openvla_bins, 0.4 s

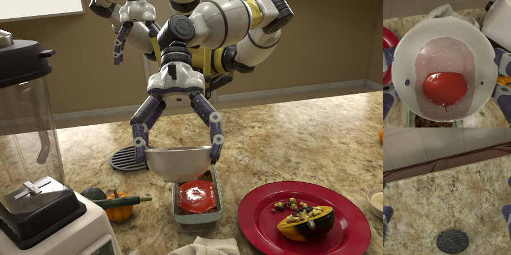R -212 -312 1370, 7 90 42, 99 -3 -10, 202, tips 29 -117 235, 29 116 235, -29 116 235, -29 -116 235. L -34 67 756, 3 96 -29, -100 4 6, 149, tips 30 84 235, 29 -90 235, -29 -83 235, -29 77 235. Camera 557, -7 -91 -42

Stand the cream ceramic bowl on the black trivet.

128 128 128 128 128 128 255 128 128 128 128 128 128 128 128 128 128 128 128 92 108 188 153 127 126 169 128 128 128 128 127 128 128 128 128 128 128 128
